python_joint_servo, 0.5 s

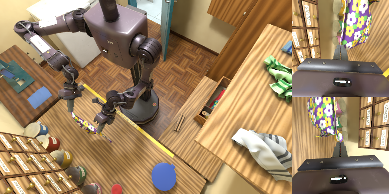R joints 93 43 -97 127 -54 -45 63, 512 -39 1154, 73 29 -61, 64 -1 77, 2. L joints 1 -4 7 134 -50 -82 -48, 513 179 1148, 76 -7 -64, -65 0 -76, 2. Torso joints 861. Base. Camera 481 486 1879, -33 -25 -91, -54 84 -4
right.servo_j([1.632, 0.758, -1.690, 2.223, -0.938, -0.787, 1.097])
right.gripper.move(0.002)
left.servo_j([0.013, -0.077, 0.113, 2.335, -0.868, -1.436, -0.838])
left.gripper.move(0.002)
torso.move(0.861)
base.move(0.000, 0.000, 0.000)

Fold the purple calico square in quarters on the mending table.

right.servo_j([1.634, 0.731, -1.686, 2.215, -0.986, -0.801, 1.146])
right.gripper.move(0.005)
left.servo_j([0.013, -0.076, 0.114, 2.335, -0.869, -1.435, -0.838])
left.gripper.move(0.000)
